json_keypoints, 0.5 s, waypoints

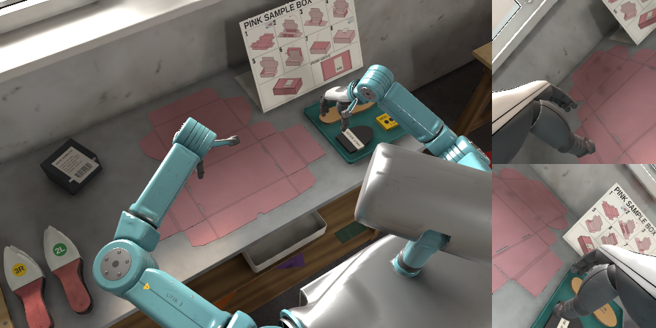R 562 -303 929, -11 -1 -99, 99 5 -11, 66, tips 15 10 126, 21 88 126, 4 94 125. L 586 128 1004, -9 0 -100, -99 4 9, 67, tips 16 -9 126, 21 -89 126, 4 -94 125. Base. Camera -29 344 1931, 49 -29 -82, -51 -86 0
{"right": {"points": [575.9, -302.1, 1047.8, 519.9, -305.5, 933.4, 605.0, -300.9, 923.7], "thumb": [15.3, 10.2, 126.0], "index": [21.1, 88.3, 126.4], "middle": [4.2, 93.5, 125.3]}, "left": {"points": [597.3, 127.6, 1123.1, 542.9, 130.1, 1007.7, 629.7, 126.3, 999.6], "thumb": [15.7, -9.4, 125.8], "index": [21.0, -89.2, 126.4], "middle": [4.2, -94.0, 125.2]}, "base": [0.0, 0.0, 0.000]}

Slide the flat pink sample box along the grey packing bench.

{"right": {"points": [675.3, -249.5, 986.8, 606.2, -254.8, 875.5, 710.5, -247.0, 860.5], "thumb": [15.3, -3.6, 124.2], "index": [21.1, 96.8, 124.8], "middle": [4.1, 97.0, 125.3]}, "left": {"points": [656.3, 226.8, 1034.5, 588.7, 230.7, 922.3, 693.0, 224.1, 908.7], "thumb": [15.2, 2.8, 124.9], "index": [21.1, -96.8, 125.7], "middle": [4.2, -96.9, 125.2]}, "base": [-0.1, 0.1, 0.000]}
